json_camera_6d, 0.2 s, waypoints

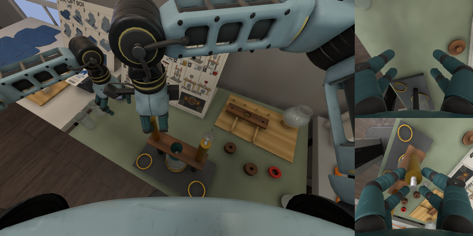R -50 8 367, 0 53 85, -2 -85 53, 24, tips 19 -20 131, 19 20 131, -19 17 131, -19 -16 131. L -239 -56 557, 0 53 85, 71 -60 37, 62, tips 19 39 131, 19 -39 131, -19 -39 131, -19 39 131. Base. Head 0 58. Camera 1335, 0 -53 -85
{"right": {"position": [-0.050, 0.008, 0.367], "rotation": [-1.000, 0.015, -0.011, -0.018, -0.846, 0.533], "gripper": 0.024, "thumb": [0.019, -0.020, 0.131], "index": [0.019, 0.020, 0.131], "middle": [-0.019, 0.017, 0.131], "ring": [-0.019, -0.016, 0.131]}, "left": {"position": [-0.239, -0.056, 0.557], "rotation": [-0.707, -0.600, 0.374, 0.707, -0.602, 0.371], "gripper": 0.062, "thumb": [0.019, 0.039, 0.131], "index": [0.019, -0.039, 0.131], "middle": [-0.019, -0.039, 0.131], "ring": [-0.019, 0.039, 0.131]}, "base": [0.000, 0.000, 0.000], "head": [0.001, 1.012]}

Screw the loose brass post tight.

{"right": {"position": [-0.052, 0.016, 0.361], "rotation": [-0.900, -0.369, 0.230, 0.435, -0.761, 0.482], "gripper": 0.004, "thumb": [0.019, -0.008, 0.126], "index": [0.019, 0.001, 0.123], "middle": [-0.019, 0.001, 0.124], "ring": [-0.019, 0.000, 0.123]}, "left": {"position": [-0.239, -0.055, 0.556], "rotation": [-0.703, -0.607, 0.371, 0.711, -0.597, 0.370], "gripper": 0.062, "thumb": [0.019, 0.039, 0.131], "index": [0.019, -0.040, 0.131], "middle": [-0.019, -0.039, 0.131], "ring": [-0.019, 0.039, 0.131]}, "base": [0.000, 0.000, 0.000], "head": [-0.001, 1.010]}
